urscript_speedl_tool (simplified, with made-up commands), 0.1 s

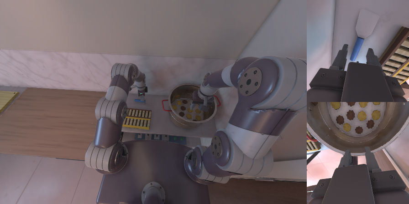R 250 554 326, -1 100 0, 100 1 -8, 38. L -91 746 542, 0 100 0, 3 0 -100, 50. Base. Camera 1613, 0 84 55, 100 0 0

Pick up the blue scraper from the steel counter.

right: speedl(in_tool([0.016, 0.031, 0.017, 0.00, 0.00, 0.00]), a=5)
right: rq_move(153)
left: speedl(in_tool([0.003, -0.002, 0.031, 0.03, 0.00, 0.42]), a=5)
left: rq_move(118)
set_base([0.000, 0.000, 0.00])
